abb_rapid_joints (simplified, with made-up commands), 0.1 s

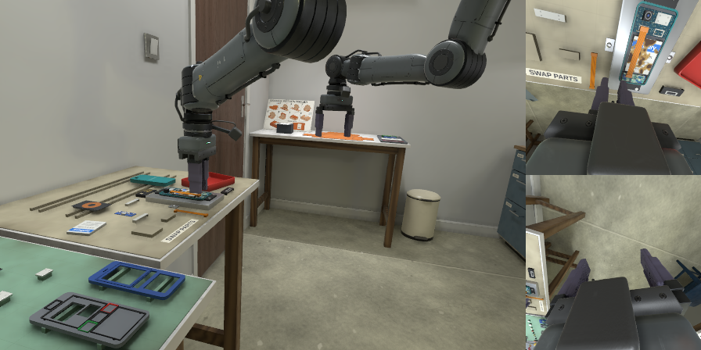R joints 8 -4 -13 89 -14 -98 27, 462 -120 165, 0 0 -100, 0 -100 0, 94. L joints -25 -5 21 103 -21 -77 58, 249 333 55, 0 0 -100, 86 -51 0, 20. Torso joints 648. Base. Camera -489 376 268, 94 -26 -24, -25 -97 4
T_ROB_R: MoveAbsJ [7.6,-3.6,-12.5,89.2,-14.1,-97.6,26.9], v10, fine, tool0;
T_ROB_R: g_MoveTo 94.0;
T_ROB_L: MoveAbsJ [-25.1,-5.3,21.3,103.4,-20.9,-77.2,58.4], v10, fine, tool0;
T_ROB_L: g_MoveTo 19.9;
Set_torso [647.5];
Set_base [0.0,0.0,0.0];

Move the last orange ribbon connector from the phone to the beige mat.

T_ROB_R: MoveAbsJ [7.5,-3.6,-12.5,89.3,-14.1,-97.7,26.8], v10, fine, tool0;
T_ROB_L: MoveAbsJ [-20.7,-3.9,20.5,100.2,-19.9,-78.8,58.4], v300, fine, tool0;
Set_base [-0.1,0.1,0.0];
